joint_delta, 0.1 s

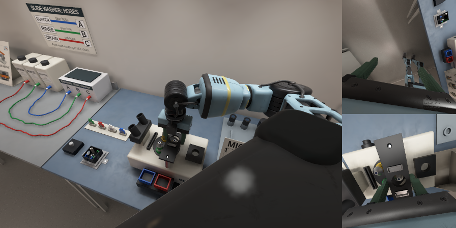R joints 74 52 -74 113 -107 91 109, 409 -254 160, 0 0 -100, -78 -62 0, 56. L joints 113 68 -76 120 107 -109 56, 348 326 406, 0 -1 -100, 0 -100 1, 110. Torso joints 504. Base. Head -32 44. Camera 101 -44 653, 61 -38 -69, -53 -85 0

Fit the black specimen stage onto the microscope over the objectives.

R495499498495495495497490 B500500500 E499500
